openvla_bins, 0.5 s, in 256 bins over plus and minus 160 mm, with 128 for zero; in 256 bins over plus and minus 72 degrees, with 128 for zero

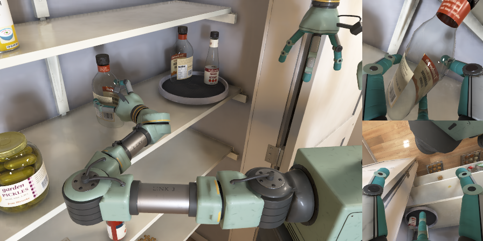R 338 -145 738, -2 86 51, -99 4 -10, 142, tips 0 -82 147, 71 41 147, -71 41 147. L -231 -80 928, -68 -39 62, 38 -91 -15, 83, tips 0 50 147, 47 -27 146, -39 -21 146. Camera 509, 2 -86 -51

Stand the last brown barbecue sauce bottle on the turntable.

128 128 128 128 128 128 255 128 128 128 128 128 128 128 128 128 142 113 129 128 131 129 123 128 128 128 127 129 128 129 128 128
